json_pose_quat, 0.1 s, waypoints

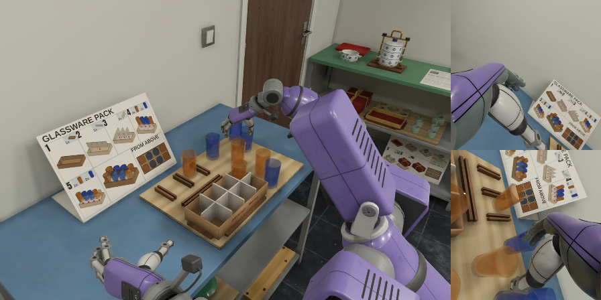R 623 -355 153, 18 -28 -94, 84 55 -1, 69, tips 15 5 124, 24 88 125, 7 89 125, -10 40 66. L 484 338 317, 52 -79 -33, -84 -54 -5, 96, tips 15 12 123, 21 -106 124, 4 -106 125, -13 -107 122. Base. Camera 152 630 815, 39 -73 -56, -87 -49 3
{"right": {"position": [0.623, -0.355, 0.153], "rotation": [0.146, 0.469, 0.867, -0.082], "gripper": 0.069, "thumb": [0.015, 0.005, 0.124], "index": [0.024, 0.088, 0.125], "middle": [0.007, 0.089, 0.125], "ring": [-0.010, 0.040, 0.066]}, "left": {"position": [0.484, 0.338, 0.317], "rotation": [0.262, 0.707, -0.403, 0.518], "gripper": 0.096, "thumb": [0.015, 0.012, 0.123], "index": [0.021, -0.106, 0.124], "middle": [0.004, -0.106, 0.125], "ring": [-0.013, -0.107, 0.122]}, "base": [0.000, 0.000, 0.000]}

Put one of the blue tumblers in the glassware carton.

{"right": {"position": [0.662, -0.423, 0.154], "rotation": [0.150, 0.480, 0.860, -0.089], "index": [0.024, 0.089, 0.125]}}
